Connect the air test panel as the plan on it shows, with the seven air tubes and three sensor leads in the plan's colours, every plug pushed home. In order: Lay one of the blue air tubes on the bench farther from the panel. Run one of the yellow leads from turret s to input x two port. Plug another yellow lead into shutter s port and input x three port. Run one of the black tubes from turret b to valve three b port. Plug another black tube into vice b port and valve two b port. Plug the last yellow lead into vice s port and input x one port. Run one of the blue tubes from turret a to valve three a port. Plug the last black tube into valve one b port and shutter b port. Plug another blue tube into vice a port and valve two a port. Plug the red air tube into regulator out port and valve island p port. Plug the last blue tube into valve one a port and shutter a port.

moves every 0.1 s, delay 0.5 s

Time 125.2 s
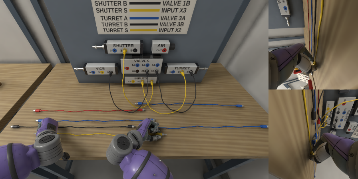C545 R529630309583556501500499600000t515536624i516558626m507544569r490540561e548608238 L399630310417556502499501400000t515464624i516442626m507456568r490459561e389572237 E500545

R498477499500494501500t501508498i501490497m500500497 L502476499500505499500t501490497i502512496m500499498r500499499
R498471499501493500500t501506498i501492497m500501498 L503471500501507499500t501494498i501508497
R498466501501491500500t501507498m500501500e508498507 L504466501502509500500t501493498m500499500
R497464504501489501500m500500501r500500501e509498510 L506462504502511500500r500500501
R495465511501486501500e509497513 L513460512503514501500i501508498m500500501
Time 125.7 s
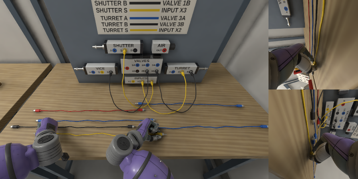C545 R529628309583556502498499600001t515535624i516558626m507544565r490542557e548608238 L399628310417556503497501400000t515464624i516442626m507456564r490458557e389571236 E500545

R494471518502484501500 L518462519505516501500t501490497i501509497
R493473523502482502500t501509498 L522462525506518501500t501492498i501508498
R494476523502482502500t501510497i501490497 L522466525506518501500t501492498i501509497
R492478522502481502500t502512496i502488496m500500499r500501499 L525467524507519501500t501490497i502511497
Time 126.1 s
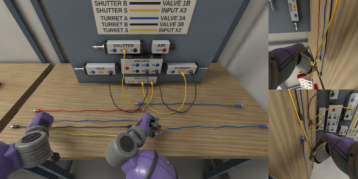C545 R528615310581557513486498599002t515534624i516558626m507545563r490542556e551608239 L401615310419556513486503401002t515465624i516442626m507455563r490457556e384562234 E500545

R491482520502481502500t501513496i502487496 L526468523507519501500t501488497i502512496m499500499r500500499
R489485518502481502500t502514496i503485495 L529470521508519500500t501487496i502513495
R488488517502481502500t502515495i503484494r500500499 L532471520507519499500t502485495i503515494m500500499
R486492515502481502500 L536473518506519498500t502484494i503516494r500499499
